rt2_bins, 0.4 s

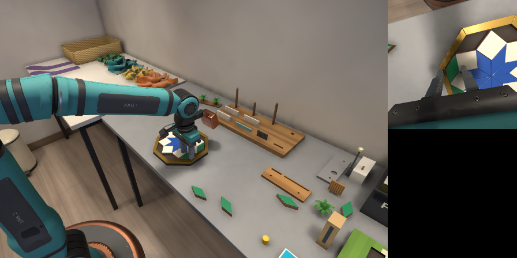R 564 123 42, 0 0 -100, -36 93 0, 39. Base. Camera 387 -508 637, 25 77 -59, 94 -35 -5

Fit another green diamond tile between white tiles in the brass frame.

0 160 84 136 128 128 171 164 128 128 128
